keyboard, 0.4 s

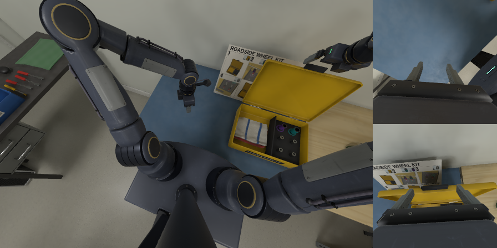R 542 393 422, 19 82 53, 94 0 -35, 110. L 5 589 357, 0 100 0, 16 0 -99, 60. Base. Head 21 67. Camera 785, 0 92 39, 100 0 0

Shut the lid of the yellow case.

R> d5 f23 w15
